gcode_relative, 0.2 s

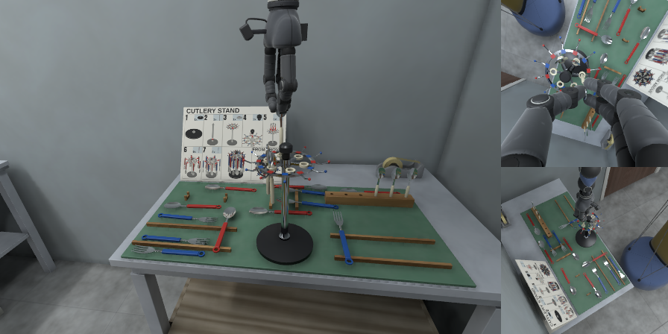R 652 -294 375, 1 2 -100, 94 34 1, 0, tips 0 -8 176, 15 8 178, -15 9 178. Base. Camera 76 -320 504, 88 16 -44, 15 -99 -5

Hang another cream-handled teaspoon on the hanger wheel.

G91 G1 X0.5 Y-0.1 Z-6.4 A-0.2 B0.7 C0.0 S0.0
